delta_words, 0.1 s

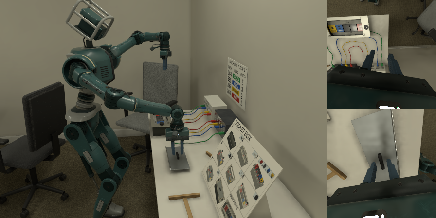R 50 681 1260, 0 100 -1, -100 0 -8, 30. L 0 390 1921, 0 100 -1, 18 1 98, 38. Base. Camera 728, -1 34 94, 100 3 0

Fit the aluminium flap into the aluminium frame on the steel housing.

R down 18 tipaway 0 B500500500
